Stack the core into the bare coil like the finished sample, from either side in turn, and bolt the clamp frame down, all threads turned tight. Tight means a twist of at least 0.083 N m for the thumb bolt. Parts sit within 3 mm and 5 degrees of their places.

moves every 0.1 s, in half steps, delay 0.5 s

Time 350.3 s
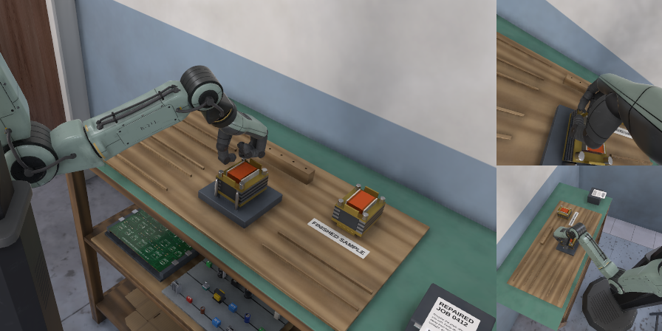C536 R511662477500600500582500557003t522538628i526568627m508552589r487549580e414627423

R529500476
R556500501i499499500
R555498520
R526494526i497508505
R491500519
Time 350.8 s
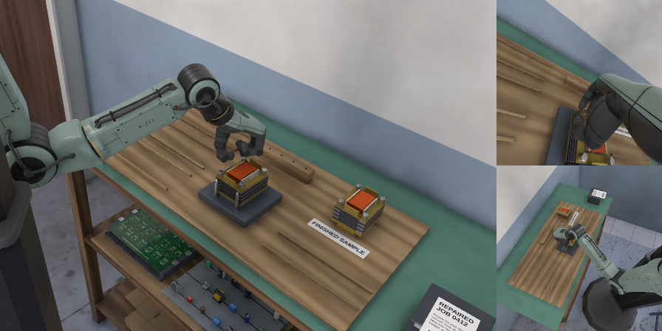C536 R508661476500600500583500555007t522538628i524575631m508552589r487549580e410628422

R482502501i500501500
R483502490t501503498i500499499
R492500492t500501500i500499499
hold
R503500495t500499501
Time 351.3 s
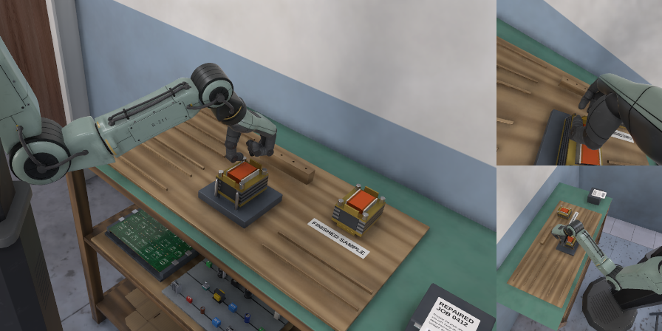C536 R515661478500600500583501555010t521535630i524574631m508552589r487549580e416626425

hold
R501492502
R498480501
R499470490
R501464473
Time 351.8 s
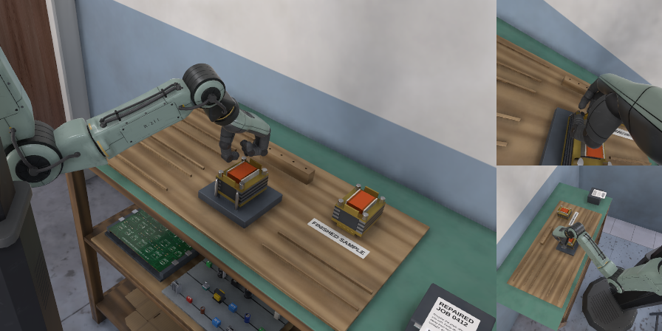C536 R512661477500600500583500555006t522539628i524575631m508552589r487549580e413627423

R501470452
R501484429
R500494417
R499496415
R501498427
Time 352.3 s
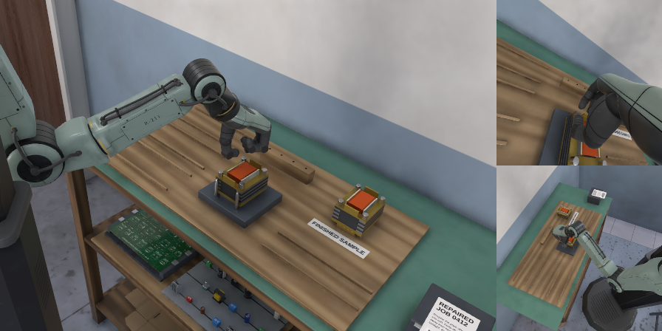C536 R512657476500600500583500555007t522538629i524575630m508552589r487549580e414627423

R501500450
R501500473
hold
hold
hold
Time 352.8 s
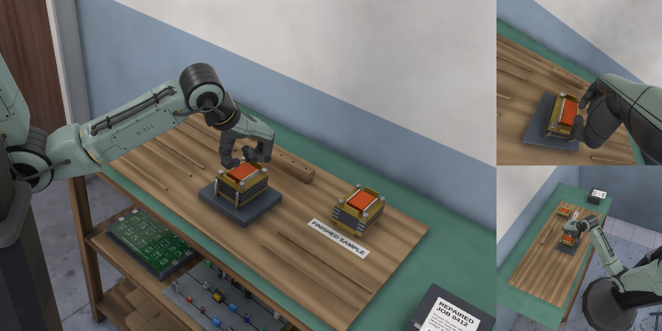C536 R512653457500600500583499555007t522538629i524575630m508552589r487549580e411628419

R500500500
hold
R502502501
hold
hold
